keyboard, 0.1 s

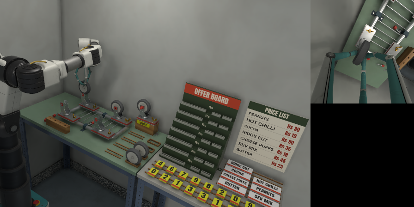R -415 775 1714, 1 100 2, -50 2 -87, 20, tips 0 -23 199, 8 10 196, -8 10 196. Base. Camera 981, 6 45 89, 99 -13 0

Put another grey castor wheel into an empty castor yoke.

> f2 i1 l1 x15
